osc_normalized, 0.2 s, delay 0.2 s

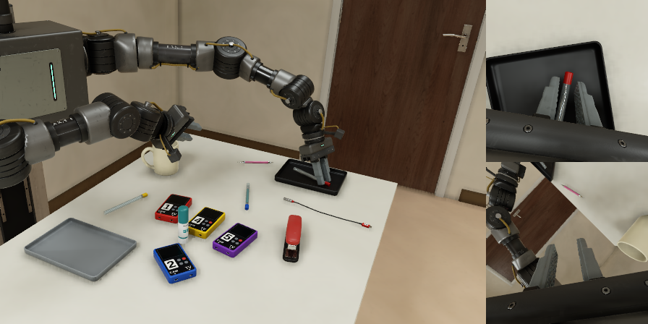R 430 295 206, -16 90 -41, -45 -44 -78, 29. L 640 652 19, 42 -2 -91, -6 -100 0, 22. Base. Camera 1269 -475 684, -58 68 -44, 74 67 6

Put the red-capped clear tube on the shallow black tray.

[0.000, 0.000, 0.000, 0.000, 0.000, 0.000, 0.48, 0.001, 0.001, 0.028, 0.000, 0.000, 0.000, 0.57, 0.000, 0.000, 0.000]
